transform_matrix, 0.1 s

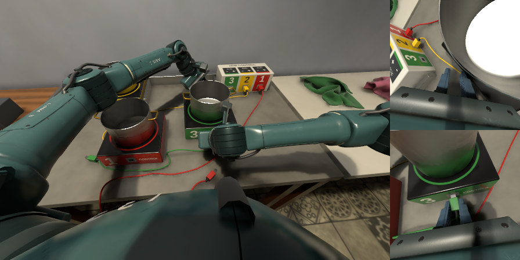R 425 18 37, 61 17 -78, 27 -96 0, 18. L 654 73 63, 16 -55 -82, -68 55 -49, 24. Base. Head 11 49. Camera 106 16 437, 65 13 -75, 20 -98 0
right matrix: 0.747 0.267 0.609 0.425 0.208 -0.964 0.168 0.018 0.631 0.001 -0.776 0.037; gripper: 0.018
left matrix: -0.720 -0.675 0.160 0.654 -0.635 0.547 -0.546 0.073 0.281 -0.494 -0.823 0.063; gripper: 0.024
base: 0.000 0.000 0.000
head: 0.199 0.851

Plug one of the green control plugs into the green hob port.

right matrix: 0.742 0.266 0.616 0.435 0.204 -0.964 0.170 0.020 0.639 0.000 -0.769 0.037; gripper: 0.000
left matrix: -0.718 -0.682 0.139 0.648 -0.629 0.550 -0.549 0.068 0.298 -0.481 -0.825 0.059; gripper: 0.026
